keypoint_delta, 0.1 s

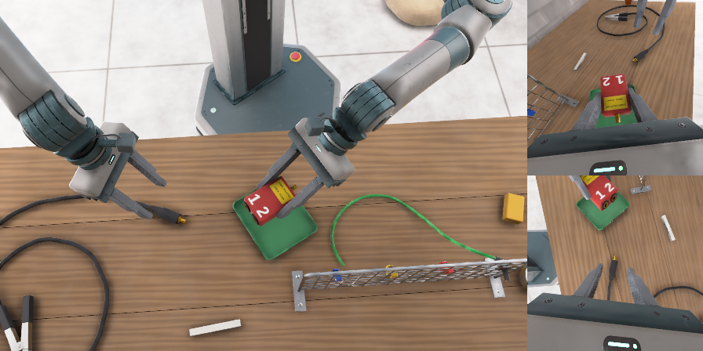R -222 804 295, 34 94 -11, -31 0 -95, 59. L 14 833 302, -61 69 -39, -54 0 84, 60. Camera 922, -1 92 39, 100 1 0

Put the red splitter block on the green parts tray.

R493474502501500500501501500 L504523495504499492494499509
